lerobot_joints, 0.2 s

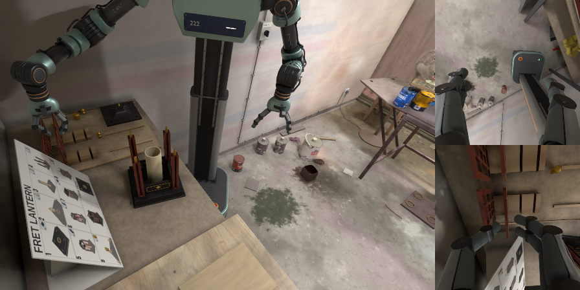R joints 3 51 80 51 -87 -131, 417 -554 1023, -1 0 -100, -55 83 0, 23, tips 0 -20 145, 12 19 147, -12 19 146. L joints -25 26 137 25 -107 110, 269 286 1056, 0 0 -100, 0 -100 0, 126, tips 0 75 145, 12 -74 147, -12 -74 147. Torso joints 945. Base. Camera 1106 33 1669, -74 3 -67, -5 99 11
{"right_j1.pos": 2.5, "right_j2.pos": 51.4, "right_j3.pos": 80.4, "right_j4.pos": 51.3, "right_j5.pos": -86.8, "right_j6.pos": -131.1, "right_grip.pos": 18, "right_thumb_x.pos": 0.0, "right_thumb_y.pos": -20.5, "right_thumb_z.pos": 145.1, "right_index_x.pos": 11.5, "right_index_y.pos": 19.3, "right_index_z.pos": 146.6, "right_middle_x.pos": -11.5, "right_middle_y.pos": 19.3, "right_middle_z.pos": 146.5, "left_j1.pos": -25.5, "left_j2.pos": 26.3, "left_j3.pos": 137.0, "left_j4.pos": 24.8, "left_j5.pos": -107.5, "left_j6.pos": 109.7, "left_grip.pos": 100, "left_thumb_x.pos": 0.0, "left_thumb_y.pos": 75.1, "left_thumb_z.pos": 145.4, "left_index_x.pos": 11.5, "left_index_y.pos": -74.1, "left_index_z.pos": 146.5, "left_middle_x.pos": -11.5, "left_middle_y.pos": -74.1, "left_middle_z.pos": 146.5, "t1.pos": 944.7, "forward.pos": 0.0, "left.pos": 0.0, "turn_left.pos": 0.0}

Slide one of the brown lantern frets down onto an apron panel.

{"right_j1.pos": 2.5, "right_j2.pos": 50.0, "right_j3.pos": 77.9, "right_j4.pos": 50.3, "right_j5.pos": -84.3, "right_j6.pos": -132.9, "right_grip.pos": 12, "right_thumb_x.pos": 0.0, "right_thumb_y.pos": -16.5, "right_thumb_z.pos": 145.1, "right_index_x.pos": 11.5, "right_index_y.pos": 14.3, "right_index_z.pos": 146.6, "right_middle_x.pos": -11.5, "right_middle_y.pos": 14.3, "right_middle_z.pos": 146.5, "left_j1.pos": -25.4, "left_j2.pos": 26.2, "left_j3.pos": 137.0, "left_j4.pos": 24.7, "left_j5.pos": -107.5, "left_j6.pos": 109.6, "left_grip.pos": 100, "left_thumb_x.pos": 0.0, "left_thumb_y.pos": 75.2, "left_thumb_z.pos": 145.4, "left_index_x.pos": 11.5, "left_index_y.pos": -74.1, "left_index_z.pos": 146.5, "left_middle_x.pos": -11.5, "left_middle_y.pos": -74.1, "left_middle_z.pos": 146.5, "t1.pos": 944.7, "forward.pos": 0.0, "left.pos": 0.0, "turn_left.pos": 0.0}
